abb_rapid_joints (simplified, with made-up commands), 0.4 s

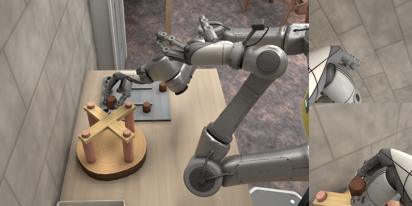R joints 71 33 -65 98 26 -82 132, 780 -6 263, 42 49 -76, 76 -65 0, 30, tips 14 25 134, 26 71 135, 7 72 135, -11 46 61. L joints 65 16 -18 142 10 -110 142, 551 52 605, 57 -81 11, -81 -53 24, 104, tips 9 10 133, 25 -112 135, 6 -113 135, -11 -113 131. Torso joints 704. Camera 514 772 1024, 11 -72 -69, -99 -15 0
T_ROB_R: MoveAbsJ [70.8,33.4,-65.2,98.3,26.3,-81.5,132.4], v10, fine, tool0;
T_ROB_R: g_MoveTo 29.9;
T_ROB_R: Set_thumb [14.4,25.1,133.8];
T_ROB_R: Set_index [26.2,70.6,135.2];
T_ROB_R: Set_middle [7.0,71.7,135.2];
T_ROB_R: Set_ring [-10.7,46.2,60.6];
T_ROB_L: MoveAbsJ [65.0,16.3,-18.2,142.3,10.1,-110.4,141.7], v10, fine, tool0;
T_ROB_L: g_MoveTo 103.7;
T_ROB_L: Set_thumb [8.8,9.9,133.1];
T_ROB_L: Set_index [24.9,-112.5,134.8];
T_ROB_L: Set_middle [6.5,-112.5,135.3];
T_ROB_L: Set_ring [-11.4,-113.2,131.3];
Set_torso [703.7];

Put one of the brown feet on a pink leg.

T_ROB_R: MoveAbsJ [76.1,21.5,-68.1,77.4,27.2,-71.1,128.5], v300, fine, tool0;
T_ROB_R: g_MoveTo 15.4;
T_ROB_R: Set_thumb [16.3,44.8,128.7];
T_ROB_R: Set_index [24.6,60.5,132.4];
T_ROB_R: Set_middle [6.5,62.0,131.9];
T_ROB_R: Set_ring [-10.7,45.5,61.1];
T_ROB_L: MoveAbsJ [65.0,16.3,-18.2,142.4,10.2,-110.4,141.7], v10, fine, tool0;
